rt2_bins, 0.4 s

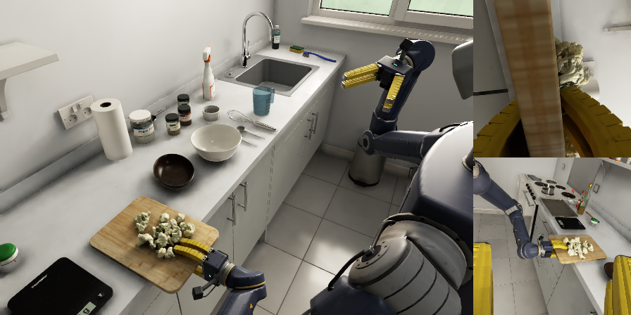R 330 -226 1324, 16 96 -24, 98 -13 14, 110. L 565 283 918, 97 24 2, -1 0 100, 14. Camera 47 580 1700, 55 -58 -61, -73 -69 0

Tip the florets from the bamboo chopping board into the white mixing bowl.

0 128 128 128 128 128 128 0 128 128 142 135 102 128 251
